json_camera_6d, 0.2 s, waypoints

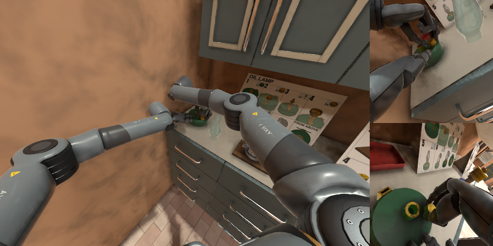R 105 -43 754, 4 75 66, 97 15 -22, 21, tips 17 28 124, 25 65 125, 6 66 125, -13 41 58. L -26 30 737, 7 69 72, -62 59 -51, 29, tips 58 -103 74, 34 -144 95, 6 -153 101, -22 -144 97. Base. Head -16 41. Camera 533, 0 -75 -66
{"right": {"position": [0.105, -0.043, 0.754], "rotation": [0.259, -0.645, 0.719, 0.965, 0.145, -0.217], "gripper": 0.021, "thumb": [0.017, 0.028, 0.124], "index": [0.025, 0.065, 0.125], "middle": [0.006, 0.066, 0.125], "ring": [-0.013, 0.041, 0.058]}, "left": {"position": [-0.026, 0.030, 0.737], "rotation": [0.781, 0.414, -0.468, -0.621, 0.594, -0.511], "gripper": 0.029, "thumb": [0.058, -0.103, 0.074], "index": [0.034, -0.144, 0.095], "middle": [0.006, -0.153, 0.101], "ring": [-0.022, -0.144, 0.097]}, "base": [0.000, 0.000, 0.000], "head": [-0.277, 0.718]}

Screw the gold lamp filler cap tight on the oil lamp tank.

{"right": {"position": [0.105, -0.044, 0.757], "rotation": [0.070, -0.666, 0.743, 0.997, 0.021, -0.075], "gripper": 0.023, "thumb": [0.017, 0.027, 0.124], "index": [0.025, 0.067, 0.125], "middle": [0.006, 0.067, 0.124], "ring": [-0.013, 0.041, 0.058]}, "left": {"position": [-0.029, 0.041, 0.744], "rotation": [0.785, 0.405, -0.469, -0.619, 0.550, -0.561], "gripper": 0.014, "thumb": [0.058, -0.104, 0.074], "index": [0.033, -0.144, 0.095], "middle": [0.005, -0.134, 0.118], "ring": [-0.022, -0.145, 0.097]}, "base": [0.000, 0.000, 0.000], "head": [-0.277, 0.718]}
